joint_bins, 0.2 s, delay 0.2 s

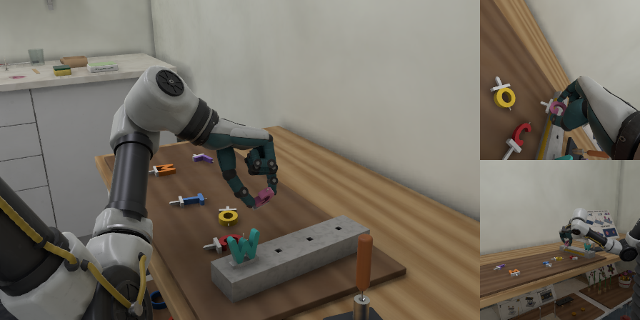R joints 12 22 114 -28 -102 32, 404 -453 95, -17 -37 -91, 65 -74 18, 18, tips 16 23 124, 15 65 125, 7 45 63, -10 43 56, -22 42 51. Torso joints 317. Base. Camera -251 -514 399, 93 13 -35, 13 -99 -3

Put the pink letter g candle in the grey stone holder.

145 133 92 113 129 101 7 128 128 128 128 128 128 128 128 128 128 128 128 128 128 128 128 128 128 128
